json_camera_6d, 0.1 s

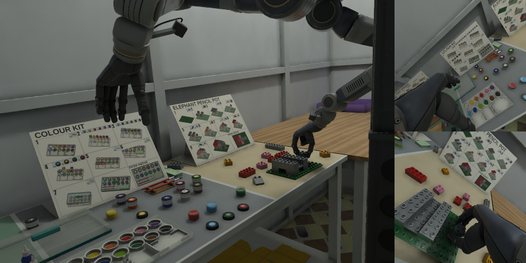R 425 90 1203, 6 98 17, -65 -9 76, 24, tips 15 27 124, 24 66 125, 5 66 124, -10 43 56, -22 41 51. L -140 -29 637, 9 97 21, 65 10 -75, 96, tips 15 12 123, 21 -106 124, 4 -106 125, -13 -107 122, -28 -104 102. Base. Camera 422, -9 -97 -21
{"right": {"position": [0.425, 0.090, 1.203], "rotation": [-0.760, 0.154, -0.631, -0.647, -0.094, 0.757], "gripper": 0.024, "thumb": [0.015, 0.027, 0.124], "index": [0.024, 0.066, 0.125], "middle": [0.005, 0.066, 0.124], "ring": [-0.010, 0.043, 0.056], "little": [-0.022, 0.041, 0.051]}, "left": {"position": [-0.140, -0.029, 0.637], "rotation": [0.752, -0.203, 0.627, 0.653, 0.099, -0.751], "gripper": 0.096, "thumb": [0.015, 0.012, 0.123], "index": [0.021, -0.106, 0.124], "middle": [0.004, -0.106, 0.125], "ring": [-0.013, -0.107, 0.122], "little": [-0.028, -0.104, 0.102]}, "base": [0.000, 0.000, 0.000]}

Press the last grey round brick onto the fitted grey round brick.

{"right": {"position": [0.426, 0.092, 1.203], "rotation": [-0.761, 0.154, -0.631, -0.646, -0.094, 0.757], "gripper": 0.009, "thumb": [0.016, 0.040, 0.120], "index": [0.023, 0.060, 0.124], "middle": [0.005, 0.060, 0.122], "ring": [-0.011, 0.043, 0.056], "little": [-0.021, 0.042, 0.051]}, "left": {"position": [-0.140, -0.029, 0.637], "rotation": [0.752, -0.203, 0.627, 0.653, 0.099, -0.751], "gripper": 0.096, "thumb": [0.015, 0.012, 0.123], "index": [0.021, -0.106, 0.124], "middle": [0.004, -0.106, 0.125], "ring": [-0.013, -0.107, 0.122], "little": [-0.028, -0.104, 0.102]}, "base": [0.000, 0.000, 0.000]}
